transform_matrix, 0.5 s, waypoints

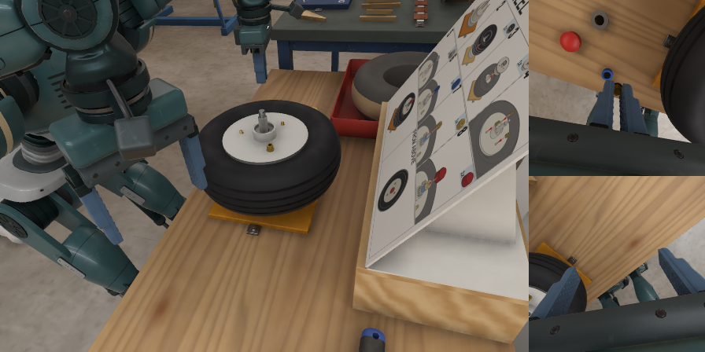R 460 -311 255, 1 0 -100, -50 -87 -1, 97. L 409 188 156, 0 0 -100, 14 -99 0, 9. Base. Camera 685 -541 529, -29 70 -65, 95 30 -10
right matrix: 0.867 -0.499 0.008 0.460 -0.499 -0.867 0.001 -0.311 0.006 -0.005 -1.000 0.255; gripper: 0.097
left matrix: 0.990 0.139 0.001 0.409 0.139 -0.990 0.001 0.188 0.001 0.000 -1.000 0.156; gripper: 0.009
base: 0.000 0.000 0.000

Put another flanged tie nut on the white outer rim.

right matrix: 0.867 -0.499 0.008 0.460 -0.499 -0.867 0.002 -0.311 0.006 -0.005 -1.000 0.255
left matrix: 0.737 0.676 -0.003 0.421 0.676 -0.737 -0.001 0.079 -0.003 -0.002 -1.000 0.186; gripper: 0.000
